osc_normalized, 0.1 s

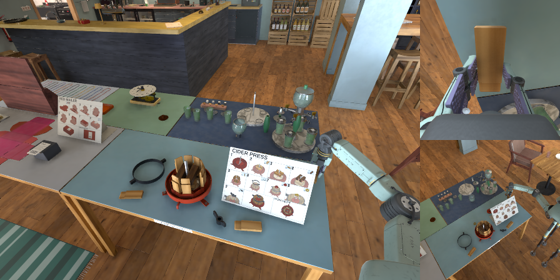R 887 134 73, 12 3 -99, 18 98 5, 41. Base. Camera -54 393 952, 74 25 -62, 29 -95 -4

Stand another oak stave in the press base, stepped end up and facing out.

[-0.080, -0.068, 0.094, 0.034, -0.098, 0.052, 0.46, 0.000, 0.000, 0.000]
